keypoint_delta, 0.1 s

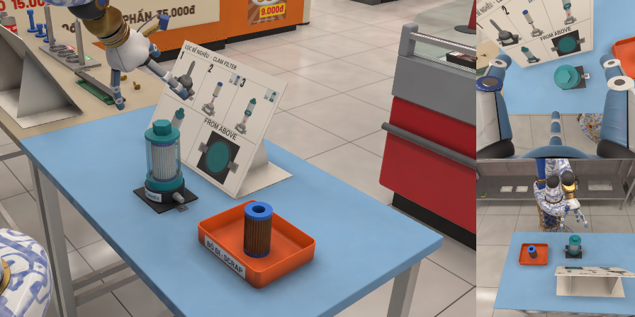R -172 403 1075, 33 79 51, 0 54 -84, 142, tips 0 -82 146, 71 41 147, -71 41 147. Base. Camera 1498, 1 48 88, 100 -2 0

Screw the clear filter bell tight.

R491499486506464509520493530i500500500m500500500 B500500500
